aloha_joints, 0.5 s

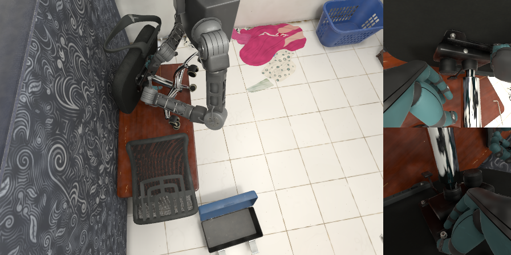R joints -11 9 -56 118 -45 -102 -36, 287 -96 688, 28 -85 -44, 50 52 -69, 11, tips 15 28 124, 15 65 125, 6 43 74, -10 40 66. L joints 2 41 -35 115 64 -73 33, 289 95 667, -69 -38 -62, -73 42 55, 22, tips 15 -29 124, 21 -66 126, 4 -66 125, -12 -66 122. Torso joints 243. Base. Camera 322 794 1839, -12 -32 -94, -95 32 1
[0.038, 0.714, -0.618, 2.007, 1.118, -1.279, 0.572, 0.23, 0.015, -0.029, 0.124, 0.021, -0.066, 0.126, 0.004, -0.066, 0.125, -0.012, -0.066, 0.122, -0.187, 0.155, -0.979, 2.064, -0.783, -1.775, -0.624, 0.11, 0.015, 0.028, 0.124, 0.015, 0.065, 0.125, 0.006, 0.043, 0.074, -0.010, 0.040, 0.066, 0.243, 0.000, 0.000, 0.000]

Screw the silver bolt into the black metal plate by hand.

[0.038, 0.713, -0.618, 2.007, 1.118, -1.278, 0.572, 0.23, 0.015, -0.028, 0.124, 0.021, -0.066, 0.126, 0.004, -0.066, 0.124, -0.012, -0.066, 0.122, -0.189, 0.158, -0.978, 2.066, -0.784, -1.774, -0.623, 0.06, 0.015, 0.032, 0.124, 0.015, 0.061, 0.125, 0.006, 0.044, 0.074, -0.010, 0.040, 0.066, 0.243, 0.000, 0.000, 0.000]
